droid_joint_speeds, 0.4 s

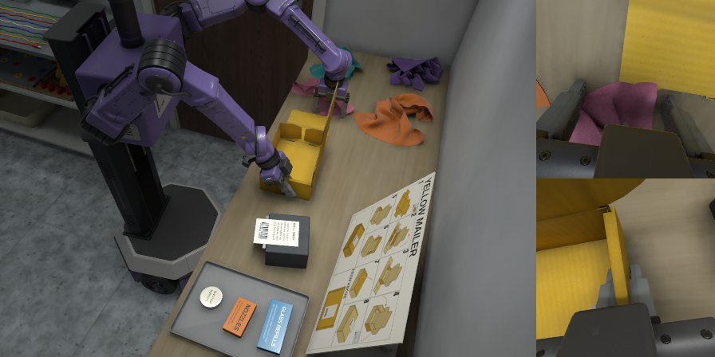R joints 141 6 17 115 -98 -23 114, 550 -169 826, 53 -3 -85, -6 -100 0, 13. L joints 112 25 42 69 -34 -76 -45, 617 233 814, 1 0 -100, -100 7 -1, 90. Torso joints 652. Base. Camera 634 -915 1766, -13 63 -76, 98 22 1

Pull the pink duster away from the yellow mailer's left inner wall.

[0.00, 0.00, 0.00, 0.00, 0.00, 0.00, 0.00, 0.91, -0.03, 0.02, 0.05, 0.00, -0.04, -0.01, 0.01, 0.47, 0.000, 0.000, 0.000, 0.000]
